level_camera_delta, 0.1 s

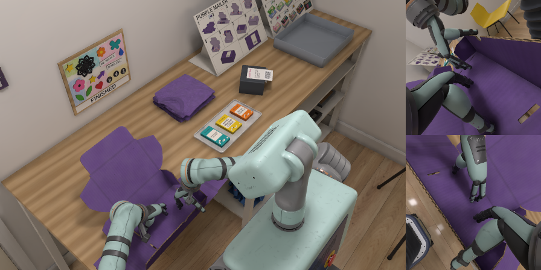R -38 1130 720, 39 90 -19, -79 43 44, 81, tips 13 -13 102, 17 88 105, 3 90 105. L -156 1161 683, -3 100 6, -62 3 -78, 81, tips 13 10 103, 18 -88 105, 3 -89 105. Base. Camera 1974, 0 73 68, 100 0 0

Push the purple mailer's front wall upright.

R495507504492500490494t500504502i500501500m500501500 L499510498500500499491t501496501i500499500m501509501 B500500500
